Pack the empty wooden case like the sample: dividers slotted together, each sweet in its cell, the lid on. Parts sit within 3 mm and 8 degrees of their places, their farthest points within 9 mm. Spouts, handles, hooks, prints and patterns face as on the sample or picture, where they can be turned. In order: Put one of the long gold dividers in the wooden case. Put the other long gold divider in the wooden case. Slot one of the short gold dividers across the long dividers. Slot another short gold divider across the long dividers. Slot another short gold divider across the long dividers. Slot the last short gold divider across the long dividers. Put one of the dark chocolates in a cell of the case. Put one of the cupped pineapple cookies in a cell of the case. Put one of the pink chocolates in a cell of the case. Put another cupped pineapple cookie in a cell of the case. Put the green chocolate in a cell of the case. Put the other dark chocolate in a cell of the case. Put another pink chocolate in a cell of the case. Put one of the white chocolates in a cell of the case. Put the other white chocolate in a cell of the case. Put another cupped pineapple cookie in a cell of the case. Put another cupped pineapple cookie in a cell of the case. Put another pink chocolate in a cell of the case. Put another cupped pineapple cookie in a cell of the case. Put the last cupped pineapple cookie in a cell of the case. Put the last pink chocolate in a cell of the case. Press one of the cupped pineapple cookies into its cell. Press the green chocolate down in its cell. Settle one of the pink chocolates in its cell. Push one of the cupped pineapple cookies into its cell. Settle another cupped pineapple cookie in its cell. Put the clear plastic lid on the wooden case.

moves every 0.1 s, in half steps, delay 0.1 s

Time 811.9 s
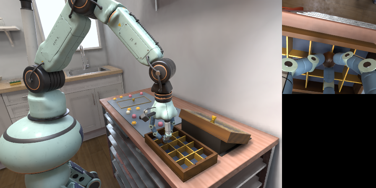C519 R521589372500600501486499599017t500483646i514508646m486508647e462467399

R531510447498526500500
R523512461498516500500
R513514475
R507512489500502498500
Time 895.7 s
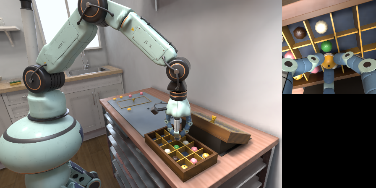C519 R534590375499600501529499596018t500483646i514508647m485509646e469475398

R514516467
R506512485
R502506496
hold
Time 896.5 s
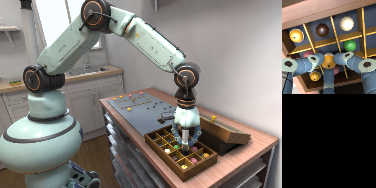C519 R538593366500600500529500596018t500483646i514508647m485509646e472482393

R502522502
R502518500
hold
R500502500
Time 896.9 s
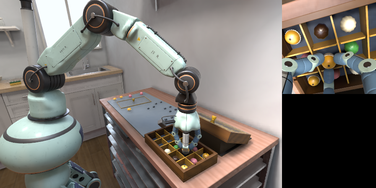C519 R539597366500600500529500596018t500483646i514508647m485509646e474484393

hold
hold
Rt500505498i494496497m506497497
Rt500502499i498498499m502499499
Rt500499500i501501500m499501500
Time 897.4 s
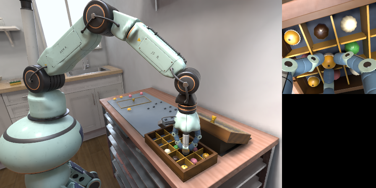C519 R539597366500600500529500596019t500483647i515508647m485509646e474484393

Rt500497500i503502500m497502500
Rt500495500i504503500m495503500
Rm496502500
hold
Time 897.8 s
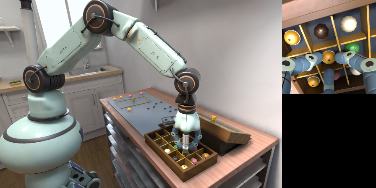C519 R539597366500600500529500596025t500479647i517510646m482510646e474484393

Ri503501500m497502501
R500500500m496502501
R500492500i503501500
R500482502i502501501m496502501
R492476513500502500500m500500501
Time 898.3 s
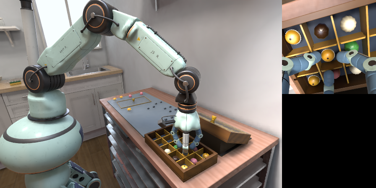C519 R539596366500600500529500596031t500477647i520511646m479512646e473483393

R484474530500506500500
R471478553500510500500m502499500
R459486572500512500500
R453492585500514500500
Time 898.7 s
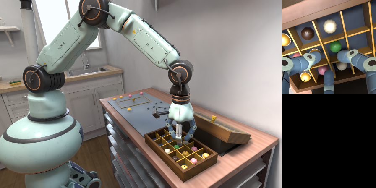C519 R534591375500600500534500594031t500477647i521512647m479512647e470477397

R451496589500514502500
R451500591500516502500
R450500593500516500500
R451500591502516500500
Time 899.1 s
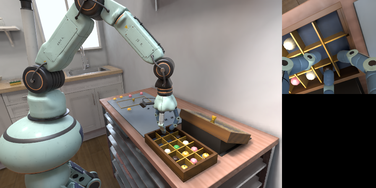C519 R523591395500600500545500589031t500477647i521512647m480511647e464468408

R449500590502516500500
R449500590500516502500
R449500590500516502500
R449500590502514500500
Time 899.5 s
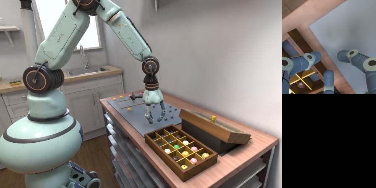C519 R510591418500600499557500582031t500477647i521512647m480511647e456460420

R451498591502514500500
R451498591500516500500
R451500591500516500500
R451500591502516500500
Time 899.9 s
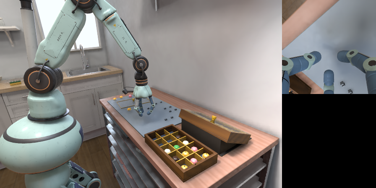C519 R500590435501600499565500576031t500477647i521512647m480511647e451458427

R451500589502516502500
R451500591500516502500
R451500591500516500500
R451502591502516500500
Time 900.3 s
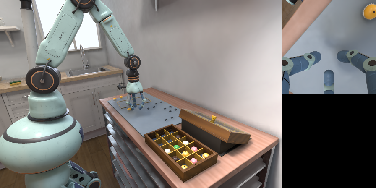C519 R489591455500600499574500567031t500477647i521512647m480511647e445456435

R453506585502514500500
R461514572502510500500
R469520557502508500500
R482520534
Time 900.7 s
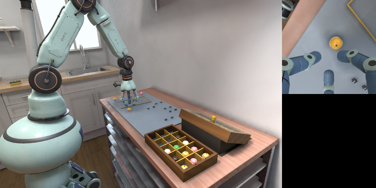C519 R479593473500600500580500560031t500477647i521512647m480511647e442456444

R492518515
R498510504
hold
hold
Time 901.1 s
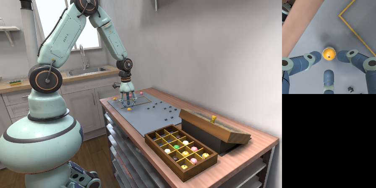C519 R477596476500600500581500559031t500477647i521512647m480511647e443459447

hold
R500508500
R500516500
R500522500
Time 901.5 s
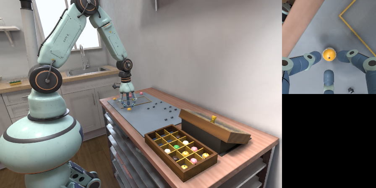C519 R477597476500600500581500559031t500477647i521512647m480511647e443459447

R502524500
R500520500
R500514500
R500506500
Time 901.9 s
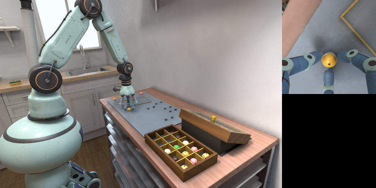C519 R477601476500600500581500559031t500477647i521512647m480511647e446462450

hold
hold
Rt500505500i494497500m505498500
hold
Rt500505500m505498500
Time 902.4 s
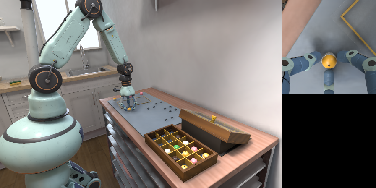C519 R477602476500600500581500559027t500479647i519511647m482511647e446462450

Rt500505500i494497499m505497500
Rt500501500i498499499m501499500
Rt500504498i494496497m505497497
Rt500507496i490494494m509495494
Ri490494495m509495495
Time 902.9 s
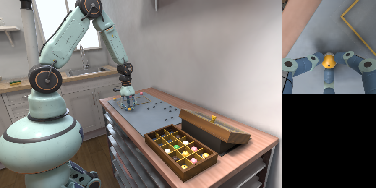C519 R477602476500600500581500559020t500482647i515509647m485509647e446462450

hold
Ri491495496
hold
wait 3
R500496500
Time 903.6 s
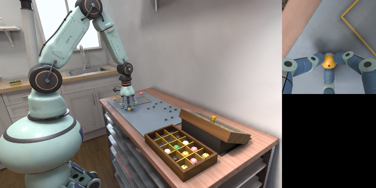C519 R477602476500600500581500559019t500483646i515508647m485509646e446462450

R500486500
R502472496
R505456491
R513454473
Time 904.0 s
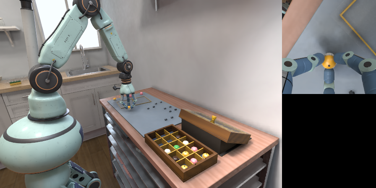C519 R478597475500600500581500559019t500483646i515508647m485509646e444460448

R528460449500498500500
R541474428
R547488415500496500500
R550496407
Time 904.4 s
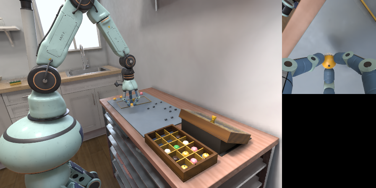C519 R486590461500600501579499561019t500483646i515508647m485509646e443455438

R552498406498496500500
R554500406498496500500
R552502408498496500500
R552500406
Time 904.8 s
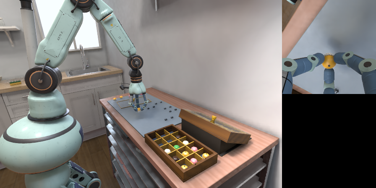C519 R496590442500600501578499563019t500483646i515508647m485509646e447456431

R552500408498496500500
R552500408
R552500408500496500500
R552500408
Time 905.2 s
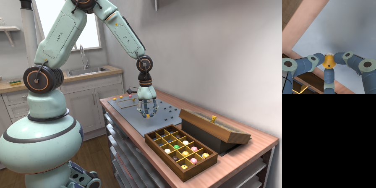C519 R508589422500600501576500565019t500483646i515508647m485509646e453458423

R552502408498498500500
R551502410498496500500
R552502408
R547504417498498498500
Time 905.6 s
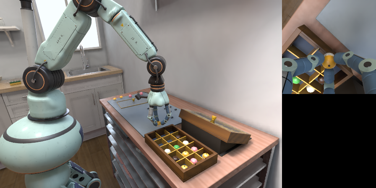C519 R519590401499600501574500567019t500483646i515508647m485509646e460464413

R539510430498498498500
R528514451
R516516472
R506512487
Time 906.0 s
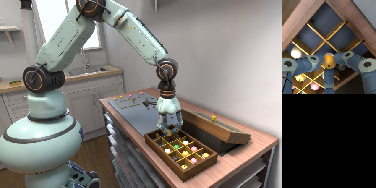C519 R527592387500600500574500568019t500483646i515508647m485509646e466471405

R502504496
hold
hold
R500512502
R498520502
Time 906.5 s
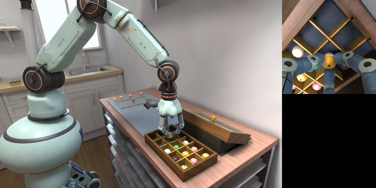C519 R527593386500600500574500568019t500483646i515508647m485509646e467471404

R500522500
R500516500
R500508500
hold
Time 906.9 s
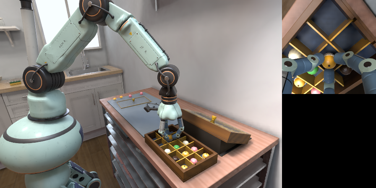C519 R527597387500600500574500568019t500483646i515508647m485509646e468473404

hold
Rt500505498i493496497m505497498
Rt500502499i498499499m502499499
Rt500499500i501501500m499501500
Rt500497500i503502500m497502500
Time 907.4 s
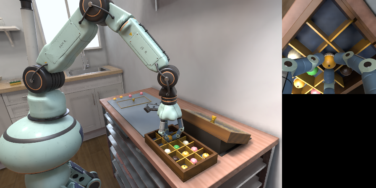C519 R527597387500600500574500568020t500483646i515509647m484509646e468473404

Rt500495500i504502500m496502500
hold
Rm498501500
Rt500497501i502501500
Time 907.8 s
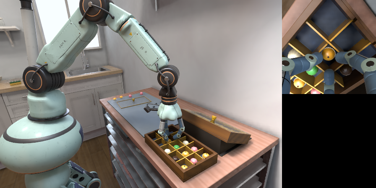C519 R527597387500600500574500568026t500480646i518510647m481511646e468473404

Ri502501500
R500492500i502501500
R498482504t500498500i502501500
R494474515
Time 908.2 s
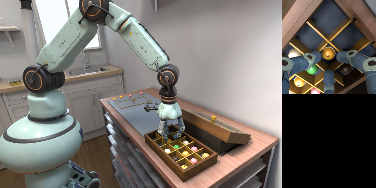C519 R527596387500600500574500568030t500477647i520512647m481511646e467472404

R490472533
R481478558
R474486581500498500500m499500500
R468494595
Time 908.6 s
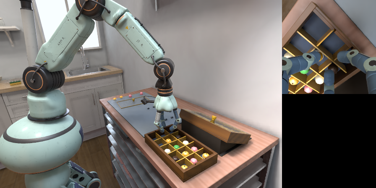C519 R524591396500600500574500568031t500476646i521512646m481511646e464468408

R466498599500498500500
R465500601
R467500601502498500500
R468500599502498502500
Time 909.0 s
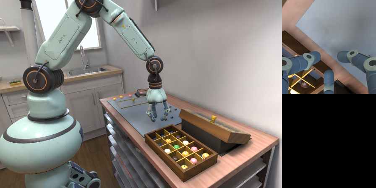C519 R516591419501600499573500569031t500476646i521512646m480511646e459463419

R468500599
R465500603500498500500
R465500601
R465500601502498500500
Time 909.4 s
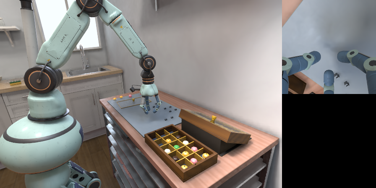C519 R509591441500600499572500570031t500476646i521512646m480511646e455461429

R465500601
R467500601502498500500
R467500601
R467500601500498500500
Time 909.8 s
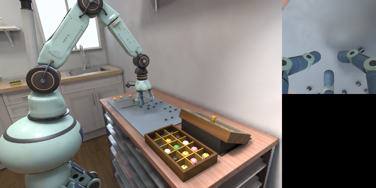C519 R500591466500600500571500571031t500476646i521512646m480511646e450461441

R467500601
R465500601502498500500
R467500601502498500500
R467502601
